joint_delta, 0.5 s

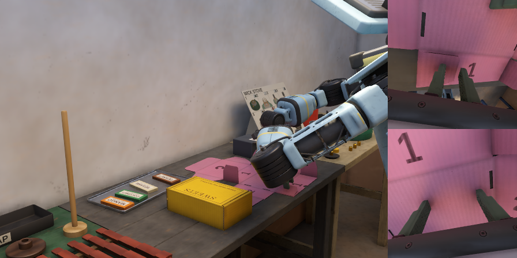R joints 94 15 -98 80 77 -76 68, 499 -45 15, 0 0 -100, -1 -100 0, 82. L joints 70 35 -75 113 64 -72 71, 383 54 28, -1 -38 -92, -2 -92 38, 24. Torso joints 459. Base. Camera -174 1370 572, 58 -78 -24, -81 -59 -2

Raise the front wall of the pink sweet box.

R488495494484494512494499 L602538513575593404420544 T499 B500500500
